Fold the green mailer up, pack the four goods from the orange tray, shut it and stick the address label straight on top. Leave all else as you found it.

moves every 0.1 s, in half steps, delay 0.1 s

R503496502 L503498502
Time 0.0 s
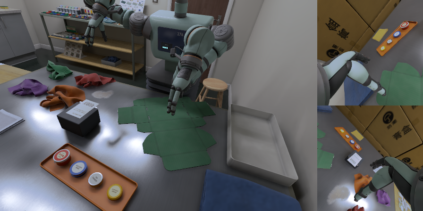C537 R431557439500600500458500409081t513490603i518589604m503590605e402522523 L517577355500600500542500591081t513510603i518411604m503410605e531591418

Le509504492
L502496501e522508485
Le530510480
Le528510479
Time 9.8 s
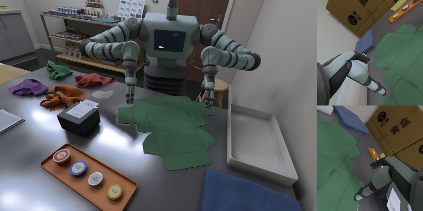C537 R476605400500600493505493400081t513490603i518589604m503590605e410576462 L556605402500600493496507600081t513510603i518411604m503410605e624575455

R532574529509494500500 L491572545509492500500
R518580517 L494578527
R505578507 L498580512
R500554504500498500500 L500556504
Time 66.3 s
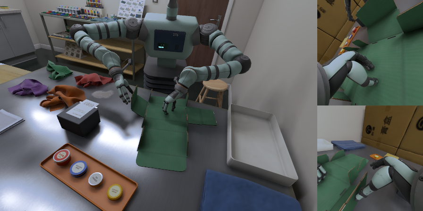C537 R466605403552583481493482402081t512490603i518589604m503589605e391554483 L519628409501600500576499565027t507484604i518446604m503443604e607574443

R445456504504506530500 Lt506494500
R474476501503502515500t499500500
Rt499500500
hold
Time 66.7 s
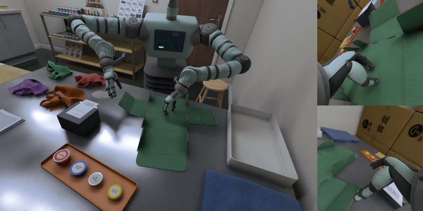C537 R456599404536591481493483402081t513489603i518589604m503589605e390547485 L519628409501600500576499565027t507484604i518446604m503443604e607574443

Rt500501500
Lt506493500
hold
R499500497
hold
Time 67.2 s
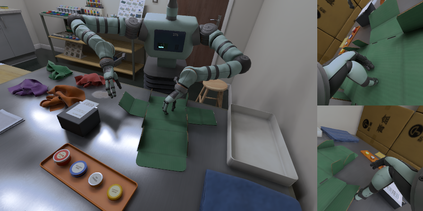C537 R456599404536591481493483402081t513490603i518589604m503589605e390547485 L519628409501600500576499565027t507484604i518446604m503443604e607574443

hold
hold
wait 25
R509498492500486504500t500507502i500498501m500498500
R520496484501470507500t500513502i500493501m500493500
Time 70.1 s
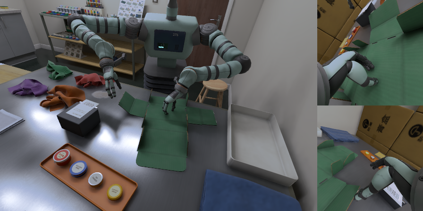C537 R456600403536591482495483402081t513490603i518589604m503589605e390548485 L519628409501600500576499565027t507484604i518446604m503443604e607574443

R524496481502464508500t500516501i500489501m500489500
R524494481502466508500t500512500i500488500m500489500e517484470
R524492481500466509500t500510500i500489500m500489500
R523494483500464509500t500505500i500489500m500488500
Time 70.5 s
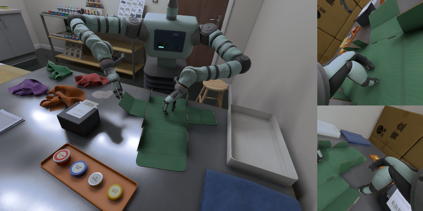C537 R462599400534594492521484404059t513506605i518576605m503578605e393545480 L519628409501600500576499565027t507484604i518446604m503443604e607574443

R523496483502464508500t500507500i500495500m500489500
R526494482501466510500i500496500m500495500
R526494482500464509500t500503500
R526496482501464507500t500512498i500491499m500497499
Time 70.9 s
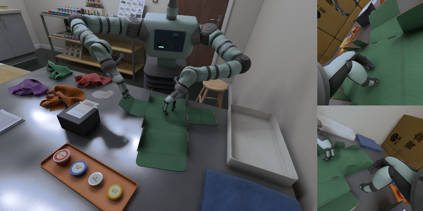C537 R468598396527596502551487415043t513513605i518568605m504567606e399546471 L519628409501600500576499565027t507484604i518446604m503443604e607574444

R525498484501466507500t500499500i500499500m500499500
R527500485498466508500t500509499i500494499m500495499
R528502486498464508500t500495500i500502500m500499500
R527506485498464508500i500501500
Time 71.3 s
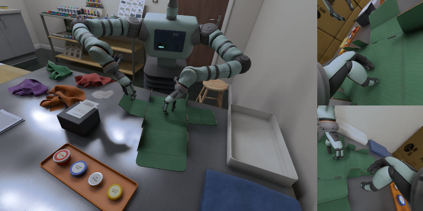C537 R474598393520598508573491432032t513519604i518563605m504564605e405551463 L519628409501600500576499565027t507484604i518446604m503443604e607574444

R528510483496466507500m500502500
R529514484494466506500
R528514486493466508500m500501500
R528514486495466509500
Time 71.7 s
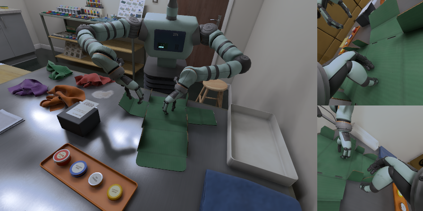C537 R480601390512599509589493454040t513513604i518565605m504566605e414556455 L519628409501600500576499565027t507484604i518446604m503443604e607574444

R530514487496466507500e549510466
R528514486494466506500
R528518486493466508500
R527524488493466508500
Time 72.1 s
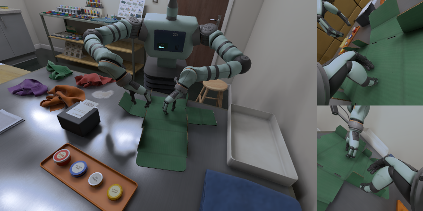C537 R487605387505600507598497480040t513513604i518565605m504566605e425558448 L519628409501600500576499565027t507484604i518446604m503443604e607574443

R522534489496472507500
R516544493498482503500
R506552497499492502500 Lt506494500
R499550497
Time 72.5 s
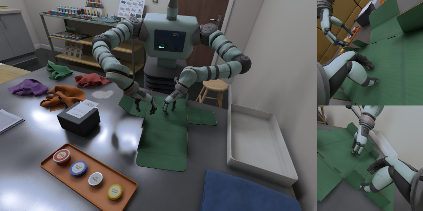C537 R490614385500600506600500495040t513513604i518565605m504566605e433564445 L519628409501600500576499565026t507483604i518446605m503443605e607574443

R498530499
hold
hold
hold
hold
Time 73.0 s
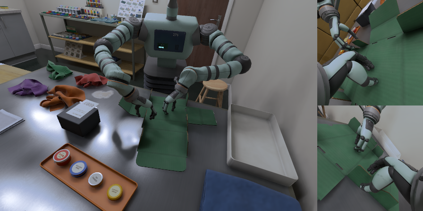C537 R490618385500600505600500495040t513513604i518565605m504566605e434566445 L519628409501600500576500565027t507483604i518446605m503443605e607574443

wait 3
Rt500505500i500495500m500495500
R497500501
hold
Rt500504500i500496500m500496500
Ri500496500m500496500
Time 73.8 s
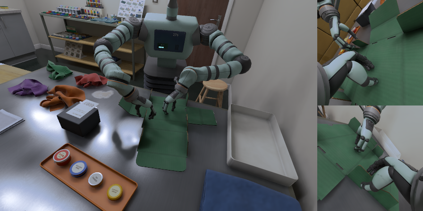C537 R490618385500600505600500495031t513517604i518561605m504561605e434566445 L519628409501600500576499565027t507483604i518446605m503443605e607574443

Rt500503500i500496500m500496500
Rt500503500i500496500m500496500
Rt500503500i500496500m500496500
Rt499503500i500496500m500496500
